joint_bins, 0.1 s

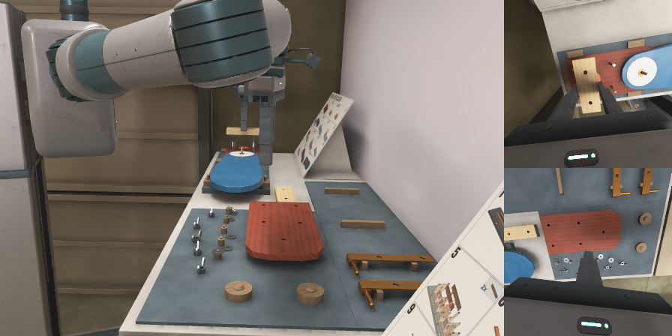R joints 104 71 -89 135 -77 96 -82, 410 -344 177, 0 1 -100, -55 -83 0, 0. L joints 109 58 -114 88 100 -82 6, 630 458 120, 0 0 -100, -36 -93 0, 49. Torso joints 641. Base. Camera 110 -1104 360, 33 91 -24, 94 -33 2

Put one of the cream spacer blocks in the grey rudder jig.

128 128 128 128 128 128 128 0 126 128 128 125 128 128 125 78 128 128 128 128
